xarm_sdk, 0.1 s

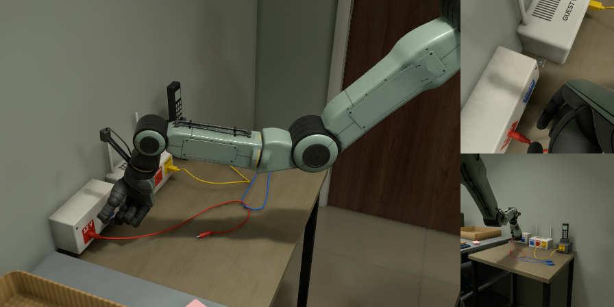R 750 327 848, 33 67 -67, 7 -72 -69, 11, tips 22 35 129, 23 78 131, 8 52 87, -13 49 78. Base. Camera 133 1035 1608, 34 -78 -53, -92 -40 0
arm.set_servo_cartesian([749.9, 327.0, 847.7, -134.0, -16.5, -10.9])
arm.set_gripper_position(80)
arm.move_thumb(22.1, 34.9, 129.0)
arm.move_index(23.3, 77.7, 130.6)
arm.move_middle(8.2, 52.0, 87.3)
arm.move_ring(-13.4, 49.1, 77.6)
base.move(0.0, 0.0, 0.0)

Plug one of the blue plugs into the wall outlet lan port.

arm.set_servo_cartesian([738.8, 316.1, 860.2, -134.0, -16.4, -10.6])
arm.set_gripper_position(78)
arm.move_thumb(22.0, 35.0, 129.0)
arm.move_index(23.3, 77.9, 130.5)
arm.move_middle(8.2, 52.5, 89.1)
arm.move_ring(-13.4, 48.6, 79.5)
base.move(0.2, 0.0, 0.0)
